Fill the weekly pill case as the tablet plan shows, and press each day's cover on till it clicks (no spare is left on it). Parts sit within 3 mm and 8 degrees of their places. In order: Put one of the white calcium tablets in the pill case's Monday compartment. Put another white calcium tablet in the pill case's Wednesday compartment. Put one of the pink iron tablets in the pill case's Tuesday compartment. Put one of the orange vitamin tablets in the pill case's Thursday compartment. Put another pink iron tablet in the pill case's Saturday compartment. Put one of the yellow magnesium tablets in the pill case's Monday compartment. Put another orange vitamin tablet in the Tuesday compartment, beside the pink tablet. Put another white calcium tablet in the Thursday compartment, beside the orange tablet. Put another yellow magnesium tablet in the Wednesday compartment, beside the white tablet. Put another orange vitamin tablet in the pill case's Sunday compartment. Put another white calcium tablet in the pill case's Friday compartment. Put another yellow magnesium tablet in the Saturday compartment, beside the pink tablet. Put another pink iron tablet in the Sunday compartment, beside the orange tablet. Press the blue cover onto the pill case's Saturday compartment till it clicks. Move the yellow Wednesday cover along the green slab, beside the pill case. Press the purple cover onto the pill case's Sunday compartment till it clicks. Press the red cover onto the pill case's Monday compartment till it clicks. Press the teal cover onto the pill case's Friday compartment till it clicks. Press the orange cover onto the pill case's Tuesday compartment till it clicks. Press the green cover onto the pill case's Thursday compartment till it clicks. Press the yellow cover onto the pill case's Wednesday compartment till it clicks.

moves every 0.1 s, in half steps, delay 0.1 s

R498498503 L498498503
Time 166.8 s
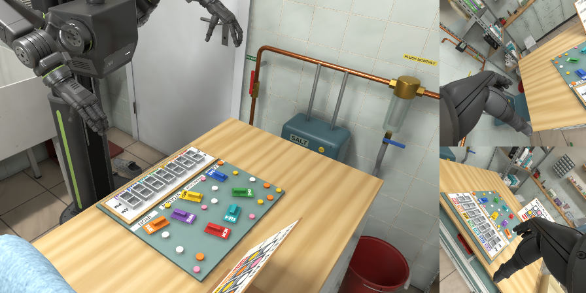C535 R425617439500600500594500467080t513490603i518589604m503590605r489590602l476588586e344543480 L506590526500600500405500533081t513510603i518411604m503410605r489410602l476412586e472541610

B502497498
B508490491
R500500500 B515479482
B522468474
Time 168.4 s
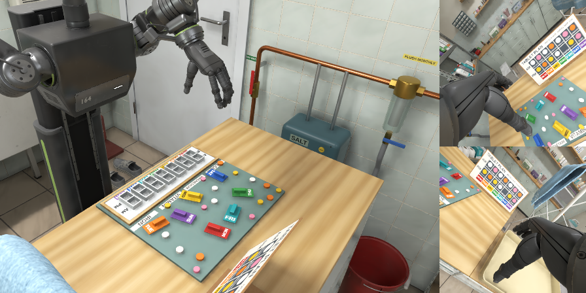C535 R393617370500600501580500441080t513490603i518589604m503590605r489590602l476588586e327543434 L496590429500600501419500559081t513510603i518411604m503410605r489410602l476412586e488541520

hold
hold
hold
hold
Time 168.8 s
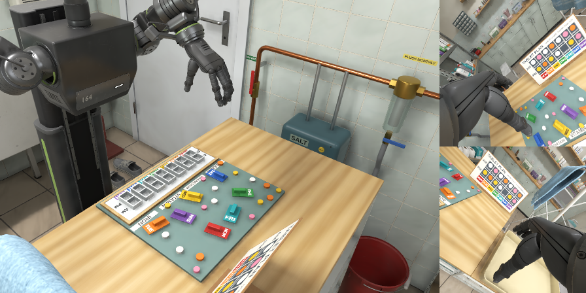C535 R393617371500600500580500441080t513490603i518589604m503590605r489590602l476588586e328543433 L496590430500600500419500559081t513510603i518411604m503410605r489410602l476412586e488541520

hold
hold
R500496506
hold
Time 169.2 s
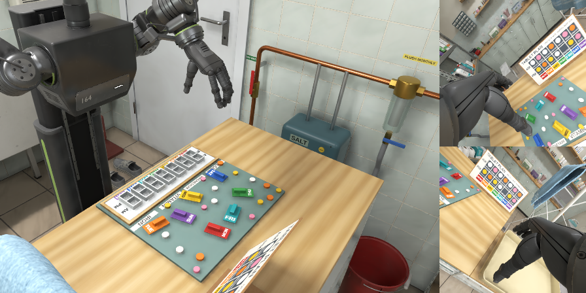C535 R393617371500600500580500441080t513490603i518589604m503590605r489590602l476588586e328543433 L496590430500600500419500559081t513510603i518411604m503410605r489410602l476412586e488541520

R500498500499498497500
R498498499498496495500e491508501
R498494499494494489500e486514503
R497490497491492484500e478518506
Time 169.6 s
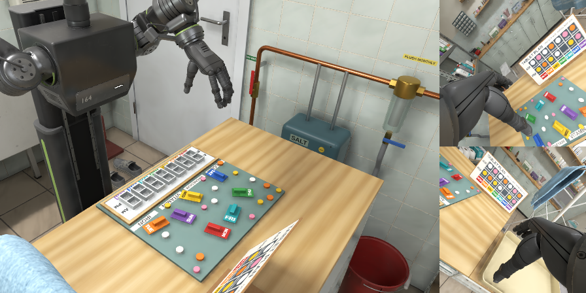C535 R393617370502600499582498442080t513490603i518589604m503590605r489590602l476588586e326545434 L496590430500600500419500559081t513510603i518411604m503410605r489410602l476412586e488541520

R498488495487490480500e472526506
R496486488484488474500e465536508
R494486483479488472500e460544508 L499500502
R490484477473490470500e456552508
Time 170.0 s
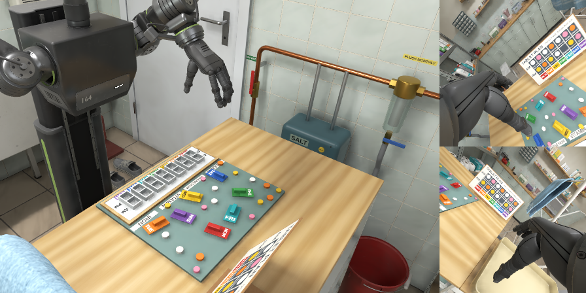C535 R393615368516598492584482448080t513490603i518589604m503590605r489590602l476588586e321550435 L496590430500600500419500559081t513510603i518411604m503410605r489410602l476412586e488541520

R488484471468494468500e453558510
R483486466463498468500e454566508
R478492459460502471500e455574506
R473498455458506475500e455582504
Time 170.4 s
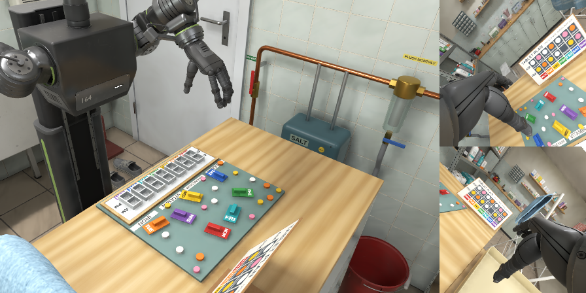C535 R391612362534591474579458456080t513490603i518589604m503590605r489590602l476588586e313560437 L496590430500600500419500559081t513510603i518411604m503410605r489410602l476412586e488541520

R470508451459512479500e458586503
R468522451460516486500e465592497
R467538453464518494500e470596495
R472552457469518503500e476600490
